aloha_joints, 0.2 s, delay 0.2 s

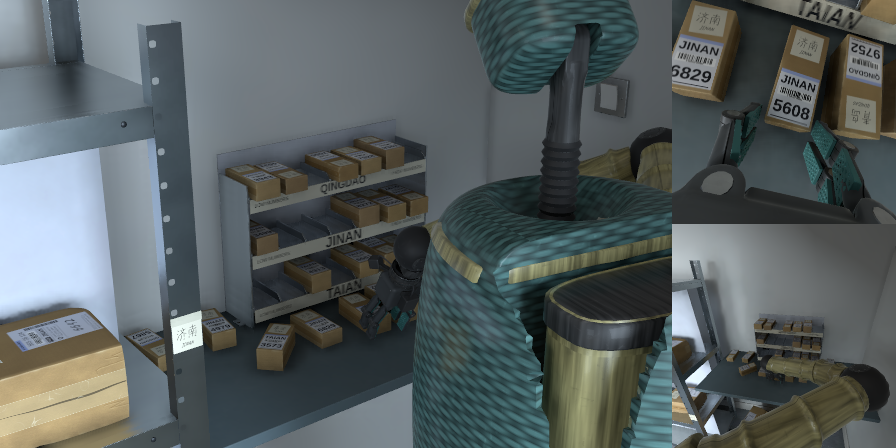R joints 96 45 64 113 -123 -58 75, 772 -161 32, 46 4 -88, 10 -100 0, 66. Torso joints 643. Base. Camera -758 665 910, 85 -40 -35, -43 -90 -1
[1.682, 0.789, 1.113, 1.966, -2.153, -1.010, 1.309, 0.59, 0.643, 0.000, 0.000, 0.000]

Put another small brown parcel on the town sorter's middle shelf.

[1.682, 0.789, 1.113, 1.965, -2.151, -1.008, 1.307, 0.39, 0.643, 0.000, 0.000, 0.000]
